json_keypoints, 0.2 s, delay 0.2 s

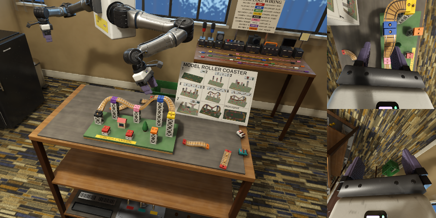R 385 -339 207, 0 0 -100, 0 -100 0, 94. L 110 666 231, -36 36 -86, 82 56 -11, 52. Base. Camera 604 1459 782, -48 -66 -58, -83 55 6
{"right": {"points": [385.4, -339.3, 327.1, 385.4, -282.3, 207.1, 385.4, -396.3, 207.1]}, "left": {"points": [152.6, 623.2, 334.9, 139.4, 686.2, 227.4, 80.0, 645.5, 235.1]}, "base": [0.0, 0.0, 0.000]}

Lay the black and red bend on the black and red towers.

{"right": {"points": [385.2, -339.4, 327.5, 385.2, -282.5, 207.5, 385.3, -396.5, 207.5]}, "left": {"points": [108.9, 579.1, 301.5, 110.0, 609.1, 179.8, 40.6, 608.9, 200.7]}, "base": [0.1, 0.0, 0.000]}
